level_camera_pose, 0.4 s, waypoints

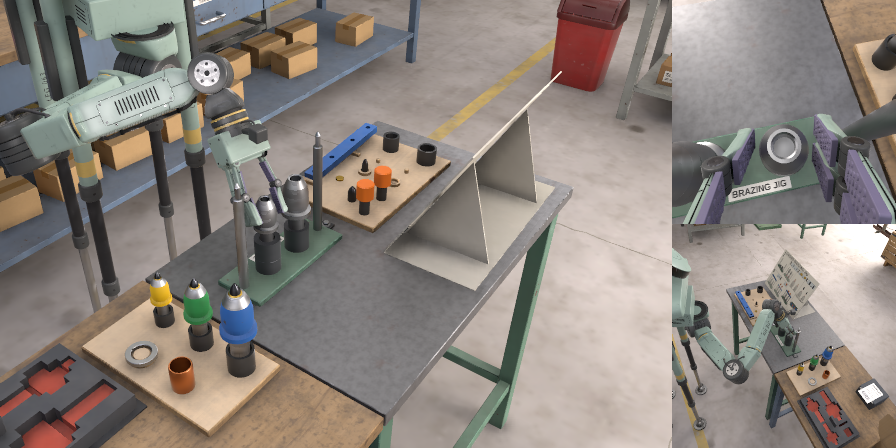R -109 692 997, 37 83 -42, -74 0 -67, 50. Base. Camera 1633, 1 59 81, 100 -2 0
R473673499537583458426500433050 B500500500

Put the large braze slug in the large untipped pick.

R471661505535586463428500430050
